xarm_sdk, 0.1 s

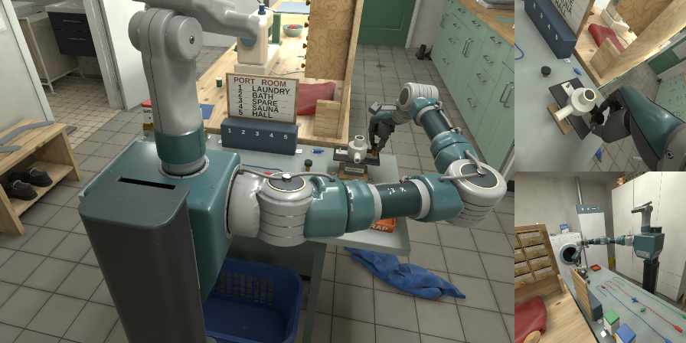R 592 -371 1007, 0 0 -100, 91 43 0, 9, tips 18 30 124, 16 65 125, 7 43 68, -10 40 59, -21 40 54. Base. Camera -380 -223 1558, 80 18 -58, 22 -97 0
arm.set_servo_cartesian([592.2, -370.7, 1006.5, -179.9, -0.3, 115.2])
arm.set_gripper_position(81)
arm.move_thumb(17.5, 30.0, 124.0)
arm.move_index(15.7, 64.9, 124.6)
arm.move_middle(6.8, 43.3, 67.6)
arm.move_ring(-9.5, 40.2, 59.5)
arm.move_little(-21.0, 39.9, 54.0)
base.move(0.0, 0.0, 0.0)

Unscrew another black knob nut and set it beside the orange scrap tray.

arm.set_servo_cartesian([593.3, -371.9, 1008.6, -180.8, 0.3, 141.2])
arm.set_gripper_position(0)
arm.move_thumb(17.5, 30.0, 123.0)
arm.move_index(15.7, 65.9, 124.6)
arm.move_middle(6.8, 43.3, 69.6)
arm.move_ring(-9.5, 40.2, 60.5)
arm.move_little(-21.0, 39.9, 55.0)
